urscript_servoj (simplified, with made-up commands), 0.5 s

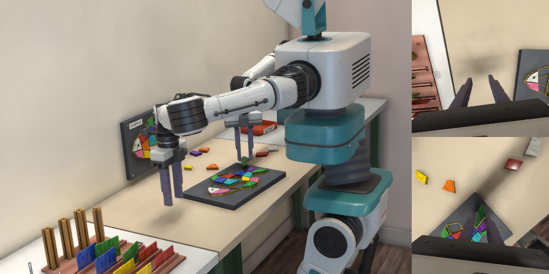R joints 85 33 -101 115 -100 79 -39, 374 -102 64, 0 0 -100, -85 -53 0, 28. L joints 88 67 -103 114 -96 77 -130, 401 315 74, 0 0 -100, 3 -100 0, 49. Torso joints 385. Base. Camera -524 1591 751, 50 -81 -30, -86 -51 -8
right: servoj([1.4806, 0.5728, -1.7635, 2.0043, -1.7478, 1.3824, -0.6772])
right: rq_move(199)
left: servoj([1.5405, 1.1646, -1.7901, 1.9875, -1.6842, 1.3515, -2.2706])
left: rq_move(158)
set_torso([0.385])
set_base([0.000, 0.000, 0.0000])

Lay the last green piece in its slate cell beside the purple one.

right: servoj([1.4604, 0.5301, -1.7697, 2.0067, -1.7692, 1.3758, -0.6441])
right: rq_move(210)
set_base([0.000, 0.000, -0.0002])
